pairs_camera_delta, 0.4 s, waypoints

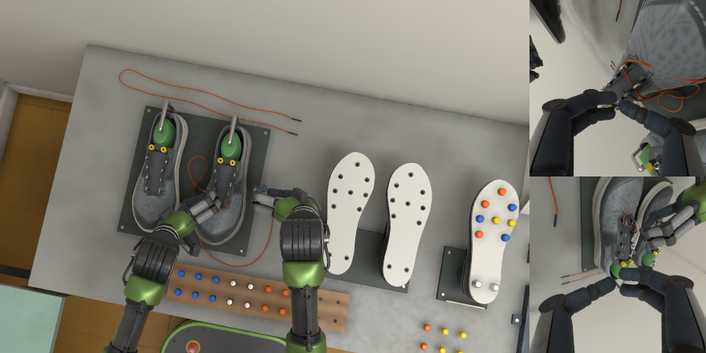R 0 32 1279, -56 -33 76, -82 11 -56, 3, tips 0 -11 129, 12 10 131, -12 9 130. L -121 39 1349, 63 -58 51, -62 2 78, 3, tips 0 11 130, 12 -9 131, -12 -9 131. Base. Camera 1452, -1 -13 -99

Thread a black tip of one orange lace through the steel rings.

R: position x=+0 y=+0 z=+0 rotation rx=-0.1 ry=+0.0 rz=+0.0 grip=+1 thumb thumb_x=+0 thumb_y=+0 thumb_z=+0 index index_x=+0 index_y=+0 index_z=+0 middle middle_x=+0 middle_y=+0 middle_z=+0 | L: position x=+4 y=+0 z=-2 rotation rx=+18.5 ry=-26.4 rz=+29.7 thumb thumb_x=+0 thumb_y=+0 thumb_z=+0 index index_x=+0 index_y=+0 index_z=+0 middle middle_x=+0 middle_y=+0 middle_z=+0 | base forward=+0 left=+0 turn_left=+0.0
